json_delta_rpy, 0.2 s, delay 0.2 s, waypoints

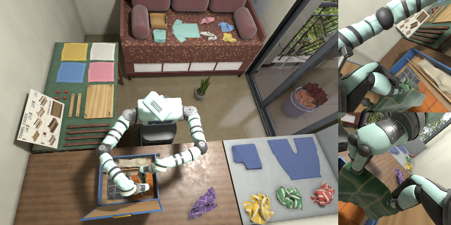R 591 -142 286, 0 -4 -100, 6 100 -4, 0, tips 13 29 105, 14 43 105, 2 41 106. L 485 -141 287, 0 -4 -100, -7 100 -4, 0, tips 12 -29 106, 19 -40 105, 3 -41 107. Base. Camera 706 -114 1580, -44 13 -89, 10 99 9

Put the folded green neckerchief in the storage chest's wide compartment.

{"right": {"position": {"x": -0.2, "y": -52.8, "z": -12.9}, "rotation": {"roll": -2.4, "pitch": 0.2, "yaw": 0.5}, "thumb": {"thumb_x": 1.0, "thumb_y": 18.0, "thumb_z": -6.6}, "index": {"index_x": 2.1, "index_y": -10.6, "index_z": -4.5}, "middle": {"middle_x": 1.6, "middle_y": -6.9, "middle_z": -3.5}}, "left": {"position": {"x": -0.6, "y": -53.2, "z": -13.5}, "rotation": {"roll": 2.1, "pitch": -0.1, "yaw": 0.2}, "thumb": {"thumb_x": 2.1, "thumb_y": -22.8, "thumb_z": -8.2}, "index": {"index_x": -3.4, "index_y": 11.6, "index_z": -5.4}, "middle": {"middle_x": 0.7, "middle_y": 8.3, "middle_z": -4.1}}, "base": {"forward": -0.4, "left": -0.4, "turn_left": 0.0}}
